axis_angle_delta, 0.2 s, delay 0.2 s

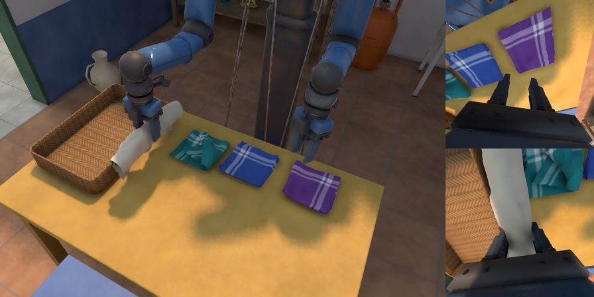R 483 -195 129, 0 0 -100, -1 100 0, 47. L 348 230 142, 21 0 -98, 49 87 10, 41. Base. Camera 1008 327 810, -61 -32 -72, -48 88 2

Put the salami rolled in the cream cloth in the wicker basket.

right position: 0.0 -0.4 0.0; gripper: 4.4
left position: 0.0 0.0 0.0
base: 0.0 0.0 0.0
